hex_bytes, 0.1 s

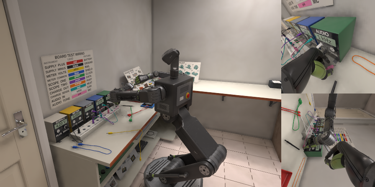R -64 466 1659, -82 54 22, -43 -31 -85, 0, tips 15 42 123, 17 54 125, 6 44 68, -10 41 60, -22 41 55. L -248 633 1571, -22 92 32, 82 0 57, 10, tips 15 -29 124, 16 -64 125, 6 -44 75, -10 -40 66, -21 -39 59. Base. Camera 665, -1 32 95, 100 2 0

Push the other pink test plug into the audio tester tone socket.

800800800800800800FFF8008008008008008008008008008008008008008008007F980080F800800800E3F800800800800800800800800800800800800800800800800800800
